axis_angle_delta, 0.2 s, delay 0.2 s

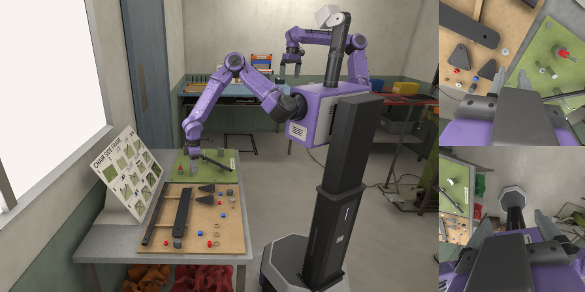R 357 -37 463, 0 0 -100, 0 -100 0, 94. L 248 591 103, 1 0 -100, 98 -21 1, 30. Base. Camera -743 992 702, 80 -43 -41, -47 -88 1

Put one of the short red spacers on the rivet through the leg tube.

right position: 0.0 0.0 0.0
left position: -11.5 -2.2 -3.0; rotation: 0.00 0.13 -0.99 3.6
base: 0.0 0.0 0.0
